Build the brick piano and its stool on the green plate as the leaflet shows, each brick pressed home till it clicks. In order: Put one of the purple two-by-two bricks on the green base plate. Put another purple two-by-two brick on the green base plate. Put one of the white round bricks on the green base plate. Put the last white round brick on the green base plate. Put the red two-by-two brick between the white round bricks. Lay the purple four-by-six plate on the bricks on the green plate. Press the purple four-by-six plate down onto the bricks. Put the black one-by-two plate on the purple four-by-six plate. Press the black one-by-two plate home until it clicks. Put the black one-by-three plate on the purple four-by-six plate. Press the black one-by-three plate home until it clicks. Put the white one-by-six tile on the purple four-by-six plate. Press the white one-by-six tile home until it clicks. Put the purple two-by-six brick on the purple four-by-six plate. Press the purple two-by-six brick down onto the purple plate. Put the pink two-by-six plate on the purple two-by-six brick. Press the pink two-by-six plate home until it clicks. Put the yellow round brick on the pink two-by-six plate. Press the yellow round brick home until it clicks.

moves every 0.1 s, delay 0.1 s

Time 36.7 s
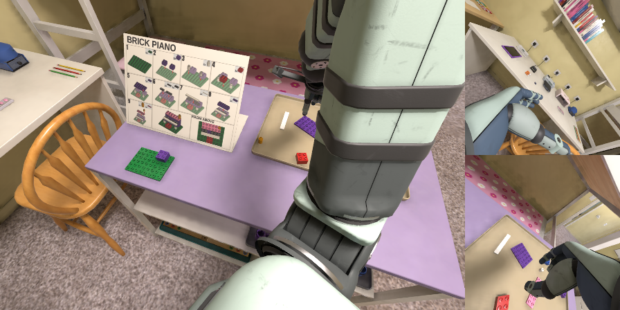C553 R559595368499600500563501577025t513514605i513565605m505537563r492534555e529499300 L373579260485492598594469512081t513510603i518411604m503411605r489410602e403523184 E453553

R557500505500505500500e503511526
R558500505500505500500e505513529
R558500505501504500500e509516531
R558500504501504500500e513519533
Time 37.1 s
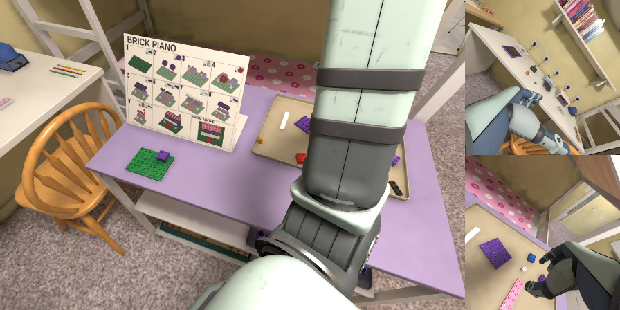C553 R583595370500600499568501573025t513514605i513565605m505537563r492534555e532504311 L373579260485492598594469512081t513510603i518411604m503411605r489410602e403523184 E453553

R557500504500504500500e517522532
R557500504500504500500e526521526
R557501505501504500500e532521521
R557500505501504500500e535523519
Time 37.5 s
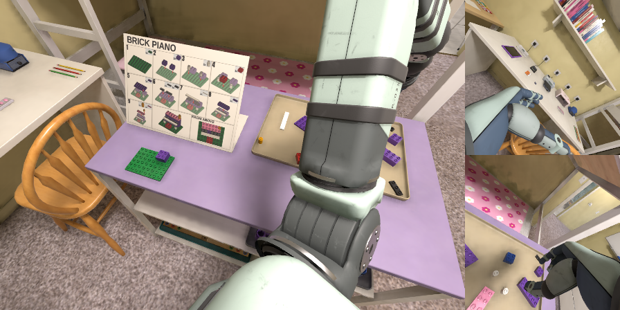C553 R604595372500600499572501570025t513514605i513565605m505537563r492534555e539511320 L373579260485492598594469512081t513510603i518411604m503411605r489410602e403523184 E453553

R557501504500504499500e536526517
R557502504500504499500e538529514
R551513504501504500500e537533513
R541527503501503500500e533537513
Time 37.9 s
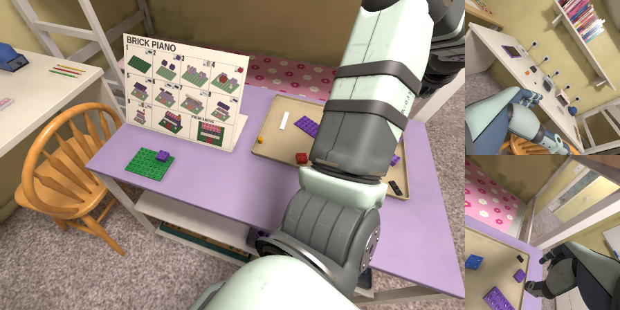C553 R631596375500600499576501565025t513514605i513565605m505537563r492534555e558525329 L373579260485492599594469512081t513510603i518411604m503411605r489410602e403523184 E453553

R527541502501502499500e524535512
R514550501501502499500
R505549499500503500500
R502545498
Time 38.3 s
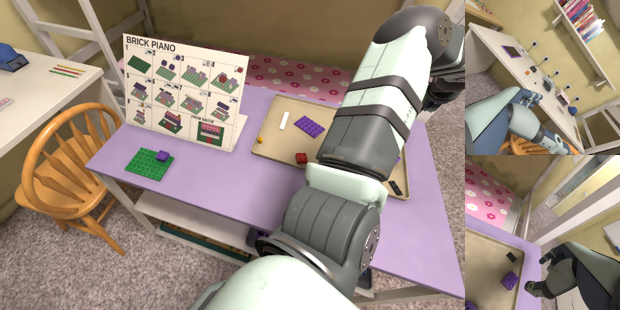C553 R641614376500600500578501562025t513514605i513565605m505537563r492534555e566539333 L373579260485492598594469512081t513510603i518411604m503411605r489410602e403523184 E453553

R501536499
R500527499501501499500
R500516499
R499508498
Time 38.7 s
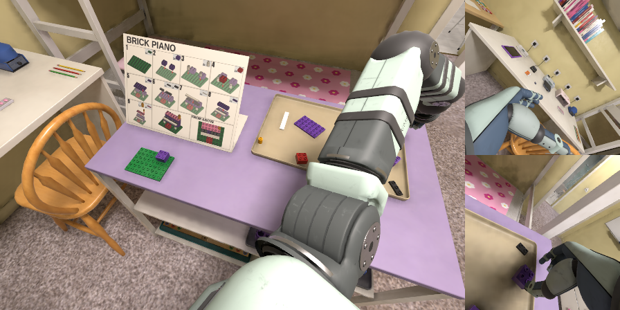C553 R641629376500600500580500560025t513514605i513565605m505537563r492534555e569545334 L373579260484492598594469512081t513510603i518411604m503411605r489410602e403523184 E453553

R500503499
hold
hold
hold
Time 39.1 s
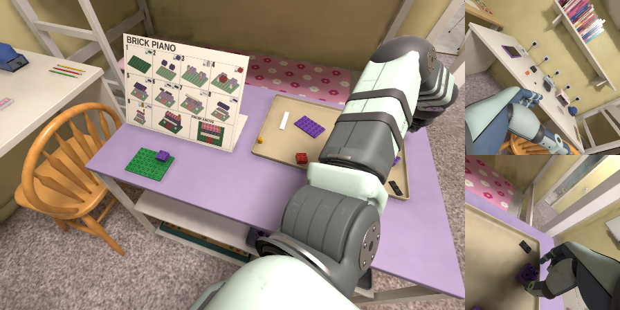C553 R641630376500600500580500560025t513514605i513565605m505537563r492534555e569546334 L373579260484492598594469512081t513510603i518411604m503411605r489410602e403523184 E453553

hold
hold
R499498498
R498498498
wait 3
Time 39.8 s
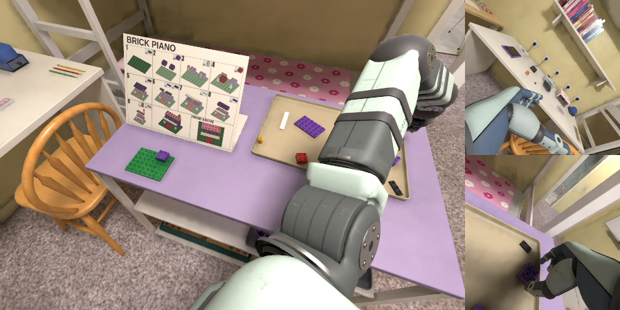C553 R641630376500600500580500560025t513514605i513565605m505537563r492534555e569545334 L373579260484492598594469512081t513510603i518411604m503411605r489410602e403523184 E453553

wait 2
R501506499500499500500
R502512499500498500500
R502514498
R501510499
R500505499
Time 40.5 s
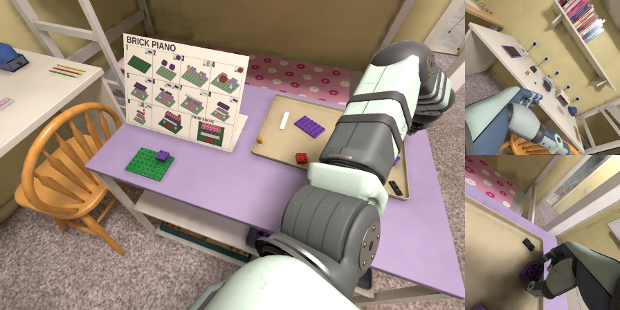C553 R641635376500600500579500562025t513514605i513565605m505537563r492534555e571548334 L373579260484492598594469512081t513510603i518411604m503411605r489410602e403523184 E453553

hold
R500500499
hold
hold
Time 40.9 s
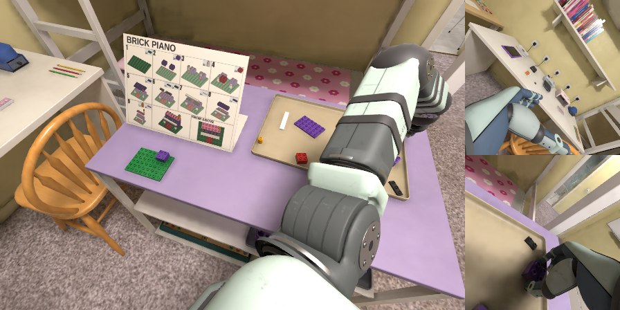C553 R642636376500600500579500562025t513514605i513565605m505537563r492534555e571549334 L373579260484492598594469512081t513510603i518411604m503411605r489410602e403523184 E453553

hold
Rt500504500i500497500
Rt500505500i500495500
Rt500505500i500495500
Rt500505500i500495500
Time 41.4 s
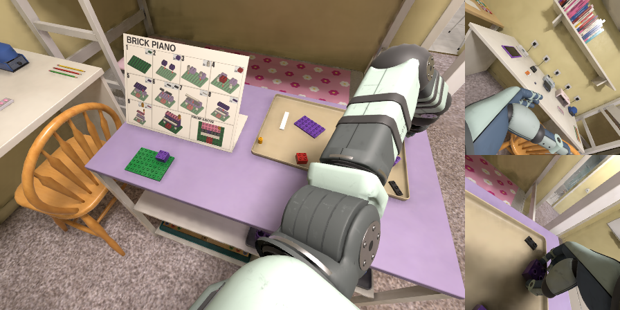C553 R642636376500600500579500562018t513518605i513561605m505537563r492534555e571549334 L373579260484492598594469512081t513510603i518411604m503411605r489410602e403523184 E453553

Rt500505500i500495500
Rt500503499i500496499m500500499
Rt501511497i502489497m500500498r500500499
Rt502518495i503482495m500500497r500500497
Rt502520494i503482494
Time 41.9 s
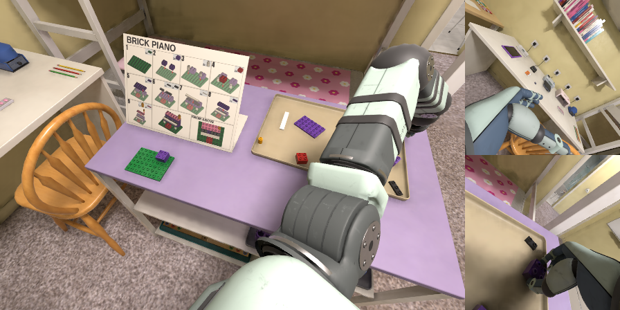C553 R642636376500600500579500562016t513520604i513559605m505537561r492534554e571549334 L373579260484492598594469512081t513510603i518411604m503411605r489410602e403523184 E453553

Ri502481494m500500497
Rt502520494r500500498
Rm500500497r500500498
Rr500500498
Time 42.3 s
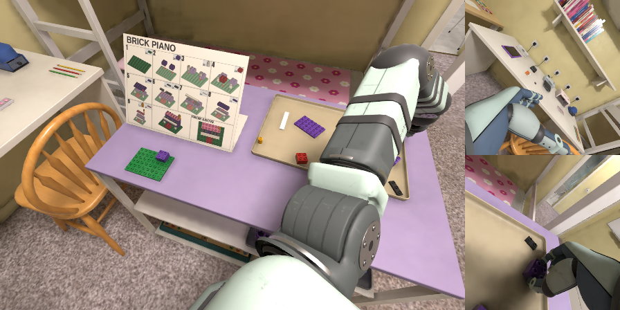C553 R642636376500600500579500562015t513520604i513558605m506537558r492534551e571549334 L373579260484492598594469512081t513510603i518411604m503411605r489410602e403523184 E453553

R500497499
R500494498m500500497r500500498
R500488500
R500482504501500501500
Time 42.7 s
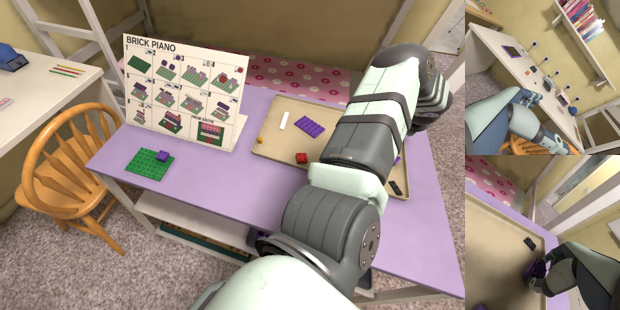C553 R641634376500600500579500562015t513520604i513558605m506537555r492534549e571548334 L373579260484492598594469512081t513510603i518411604m503411605r489410602e403523184 E453553

R499472510503500501500m500501498r500501499
R495462517505500501500
R490455523506499502500
R484455527507499502500r500501499
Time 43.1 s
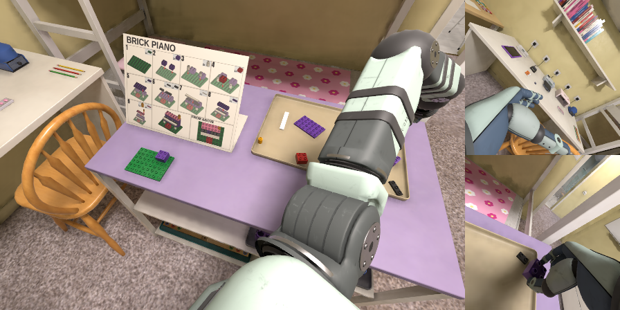C553 R639619383498600506578498562016t513520604i513558605m506538553r492535548e568541333 L373579260484492598594469512081t513510603i518411604m503411605r489410602e403523184 E453553

R479458531508500503500
R475461533509500503500
R471464534510500503500
R468468533510500503500
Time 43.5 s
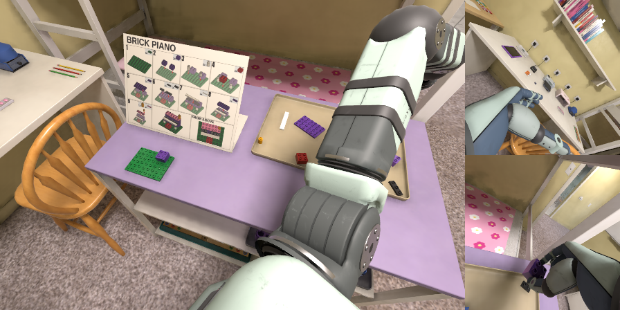C553 R629603398494598518578493562016t513520604i513558605m506538553r492536547e562533332 L373579260484492598594469512081t513510603i518411604m503411605r489410602e403523184 E453553

R465472532510499504500
R462474532509499504500
R459475532509499505500
R458477530509499505500
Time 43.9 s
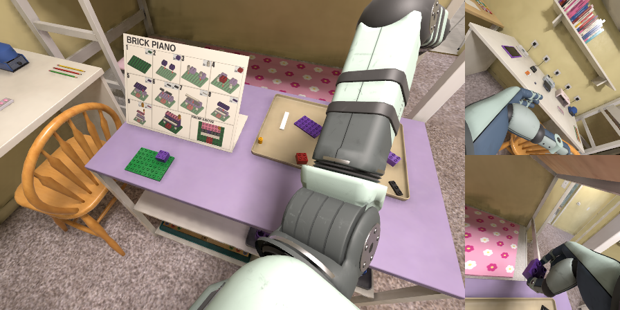C553 R615593410489595529578490562016t513520604i513558605m506538553r492536547e556529332 L373579260484492598594469512081t513510603i518411604m503411605r489410602e403523184 E453553

R456478528509499504500
R455480525508499504500
R453480523507498505500
R451480521507498505500e475493500
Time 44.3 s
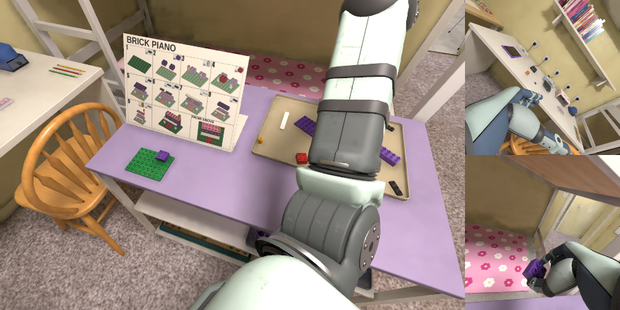C553 R596585423482590540578488562016t513520604i513558605m506538553r492536547e548525332 L373579260484492598594469512081t513510603i518411604m503411605r489410602e403523184 E453553

R451481518507498504500
R448482517506498504500
R448482514505498505500
R448482511505497504500
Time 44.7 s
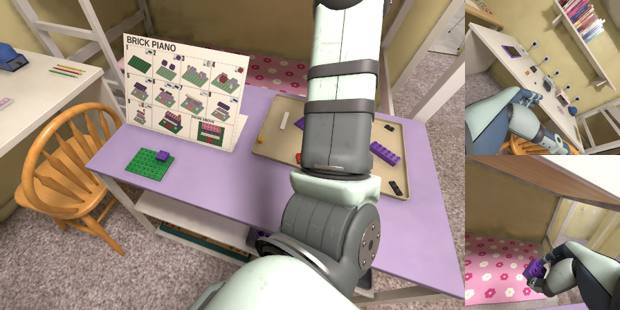C553 R574578431475585547577487563016t513520604i513558605m506538553r492536547e538521331 L373580260484492598594469512081t513510603i518411604m503411605r489410602e403523184 E453553

R447482509505497504500
R445483507504497504500
R445484504504497504500
R445484500504497504500
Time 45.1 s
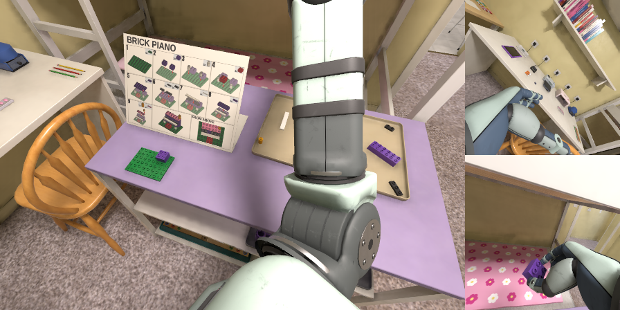C553 R548570435467579552574488566016t513520604i513558605m506538553r492536547e526517327 L373579260484492598594469512081t513510603i518411604m503411605r489410602e403523183 E453553

R446484498503497503500e471495489
R445484496503497503500
R444486493503496503500
R445486490502496502500
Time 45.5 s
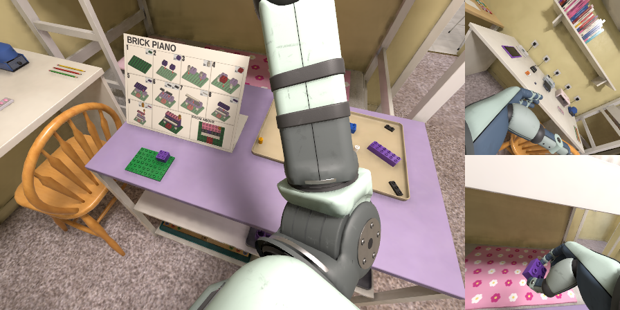C553 R524564434461575554572488568016t513520604i513558605m506538553r492536547e515515322 L373580260484492598594469512081t513510603i518411604m503411605r489410602e403524183 E453553

R446486487502496502500
R447487485502496502500
R447487482502496502500
R448488480502496501500
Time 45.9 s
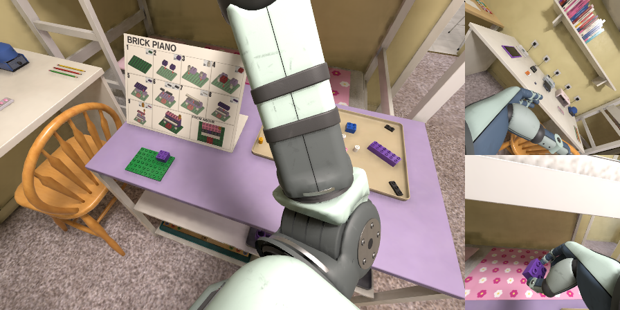C553 R504560429457573553569488572016t513520604i513558605m506538553r492536547e508513316 L373580260484492598594469512081t513510603i518411604m503411605r489410602e403524183 E453553

R449488477502496501500e475499477
R450489475501495501500e475500476
R451490472501495500500e478500475
R452491470502495500500e481500473
